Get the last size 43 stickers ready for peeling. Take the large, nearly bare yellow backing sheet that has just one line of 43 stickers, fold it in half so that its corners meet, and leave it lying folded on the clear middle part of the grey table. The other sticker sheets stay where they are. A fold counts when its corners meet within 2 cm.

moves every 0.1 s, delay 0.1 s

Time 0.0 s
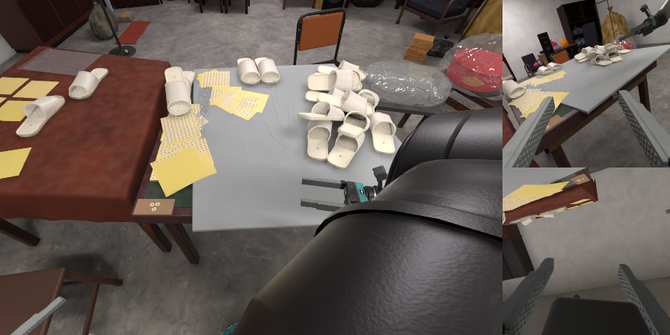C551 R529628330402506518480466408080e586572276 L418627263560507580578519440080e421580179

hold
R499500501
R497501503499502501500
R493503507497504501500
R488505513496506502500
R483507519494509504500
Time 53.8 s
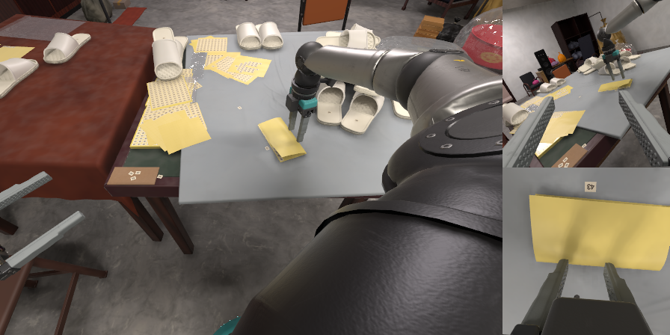C551 R531629381500600500462500592042e563548325 L423582300565500576572529438080e410575193

R500509498
R499508499
R500507500
hold
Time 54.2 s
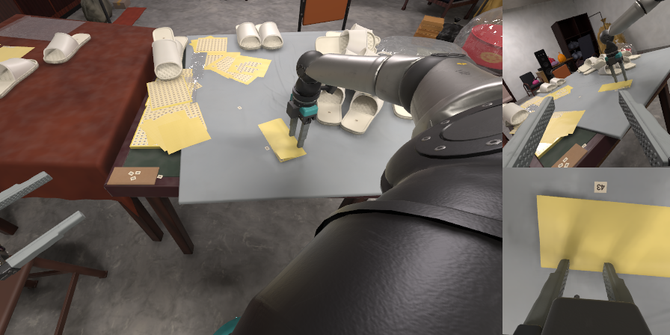C551 R531633379500600500462500592042e563549324 L423582300565500576572529438080e410575193

R500501500
R500497500e501494502
R501492499e504492501
R503488496
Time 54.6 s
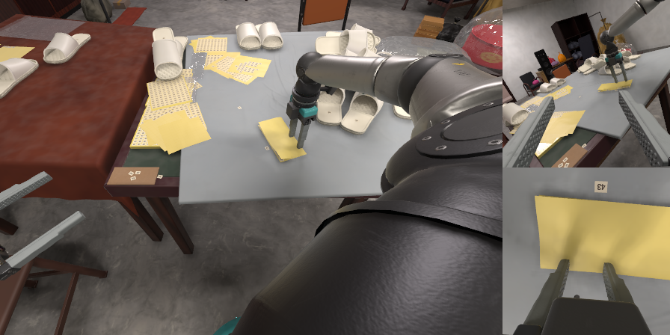C552 R531633379500600500462500592042e563549324 L423582300565500576572529438080e410575192

R505490491
R506497489
R505504489
R502508492
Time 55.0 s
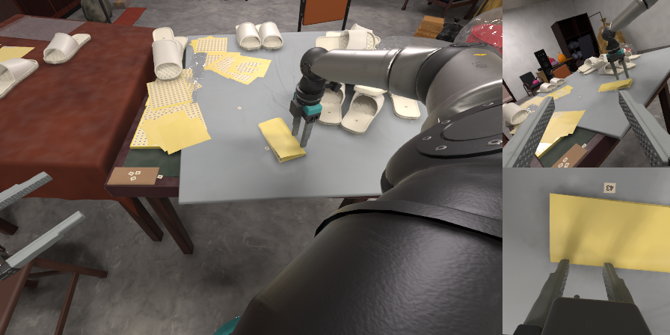C551 R533630376500600500462500592042e568545323 L423582300565500576572529438080e410575193

R500509498
R499508500
R500506500
hold
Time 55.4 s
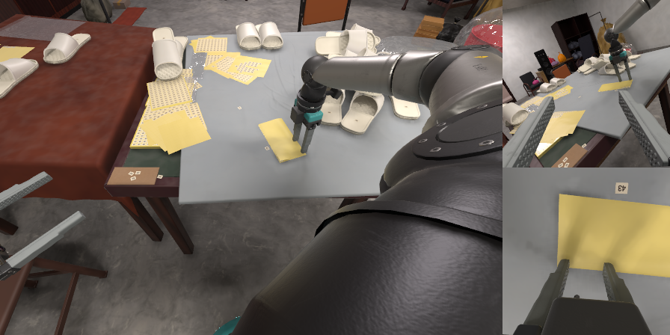C552 R533633374500600500462500592042e568546322 L423582300565500576572529438080e410575192

hold
R500496500
R500490500
R499483502
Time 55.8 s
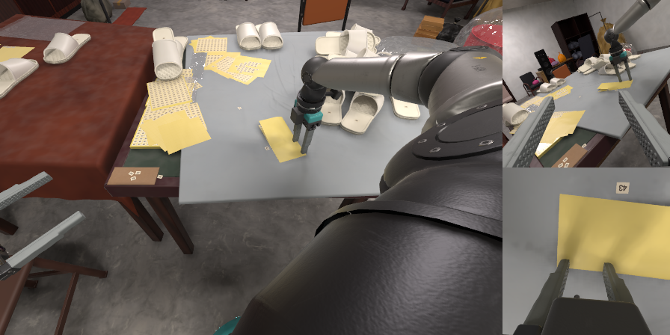C552 R534633374500600500462500592042e568546322 L423582300565500576572529438080e410575192

R499481503
R499487503
hold
R500500500
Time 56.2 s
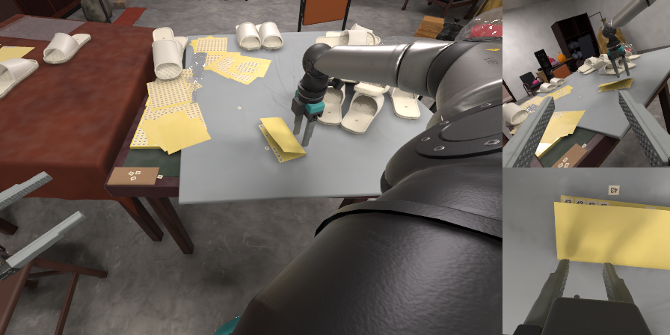C551 R533627375500600500462500592042e569543322 L423582300565500576572529438080e410575193

hold
hold
hold
hold
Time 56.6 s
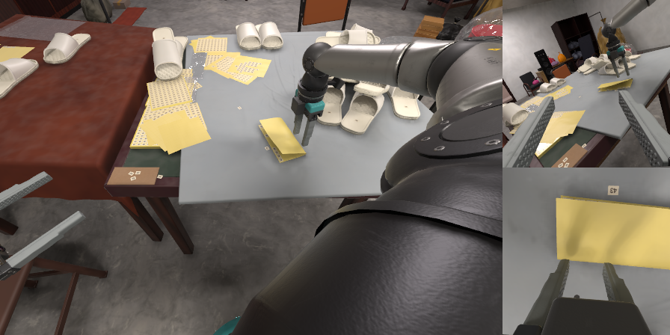C551 R533626375500600500462500592042e569543322 L423582300565500576572529438080e410575193

hold
R495496498500500500490
R490493497500501499478
R485495496
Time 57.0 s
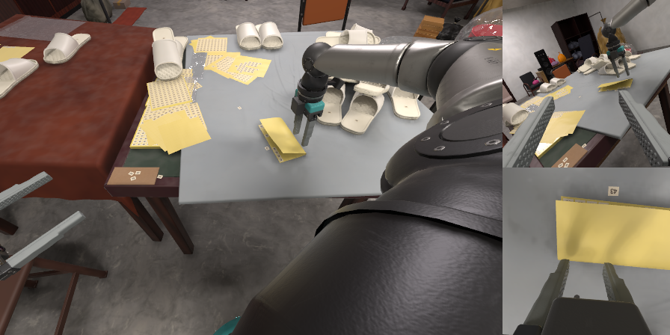C552 R532626374500600500462500592040e569543322 L423582300565500576572529438080e410575192

R482500495500500500487
R484505495
R488510496
R492512497
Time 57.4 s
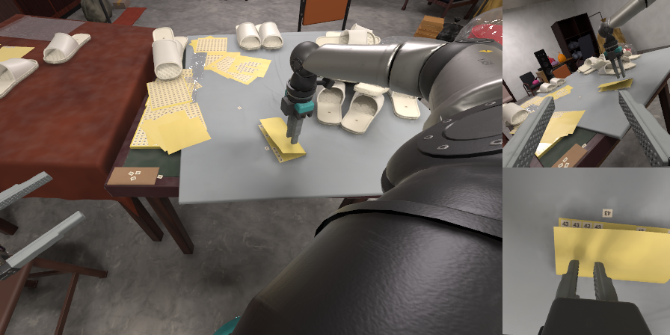C551 R526625373500600500462500593018e567544323 L423582300565500576572529438080e410575193

R496512498
R499511500
R500510500
R501507500
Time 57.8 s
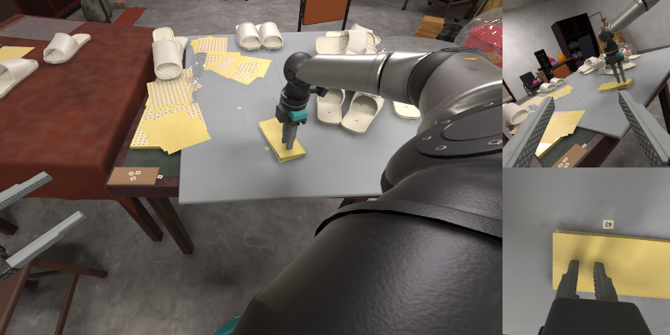C551 R523631372500600500462500593018e565547324 L423582300565500576572529438080e410575193

R501503500
R500499500
R500495500
R501492501
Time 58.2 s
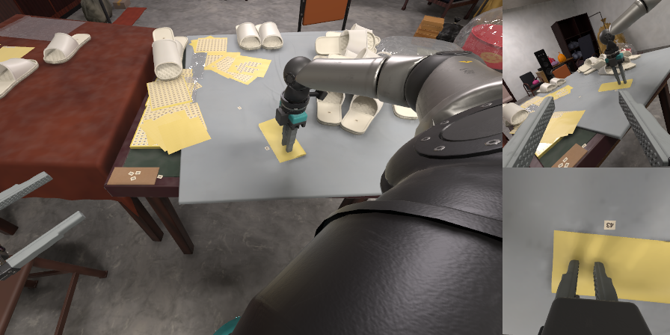C551 R523632372500600500462500593018e565548324 L423582300565500576572529438080e410575193

R501491500
R500490500
R501489501
R502487501
